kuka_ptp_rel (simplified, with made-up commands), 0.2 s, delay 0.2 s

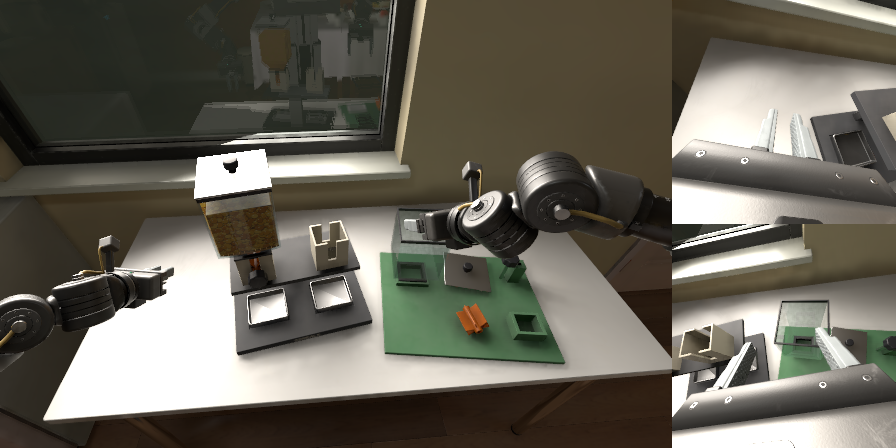R joints 82 35 -85 112 -59 -46 -47, 631 -138 305, 72 24 -65, 31 -95 0, 84. L joints 5 58 -17 112 -26 -41 -105, 553 440 171, 79 0 -62, 0 -100 0, 20. Torso joints 785. Base. Camera 133 8 756, 72 7 -69, 9 -100 0

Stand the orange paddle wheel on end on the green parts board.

R: PTP_REL {A1 -5.66, A2 5.74, A3 -0.31, A4 1.91, A5 8.89, A6 -1.23, A7 -8.89}
L: GRIP(20.4)
